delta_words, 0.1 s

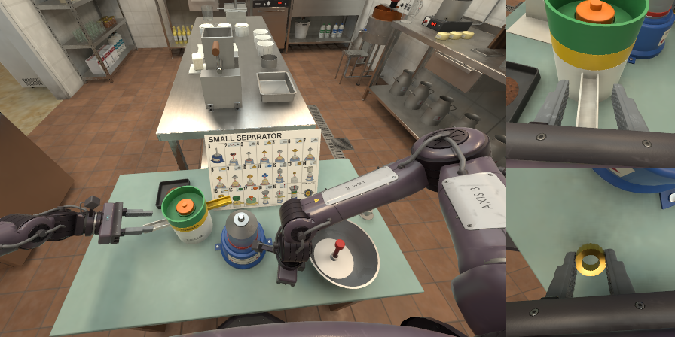R 95 675 172, 0 100 0, 17 0 98, 31. L -331 589 293, 82 50 29, 34 0 -94, 48. Base. Camera 718, 0 75 66, 100 0 0

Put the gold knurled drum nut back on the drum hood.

R left 3 up 39 away 3 ccw 19 close 31 L right 0 B500500500
